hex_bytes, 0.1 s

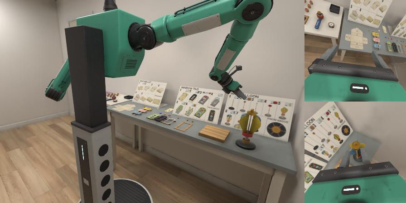R 515 184 838, 77 63 5, 7 0 -100, 34. L -541 198 1433, 60 61 51, 72 -15 -67, 110. Base. Camera 500, 1 26 97, 100 -2 0

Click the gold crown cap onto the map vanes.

8038077BF800800800B0E800800800800800800000800800800
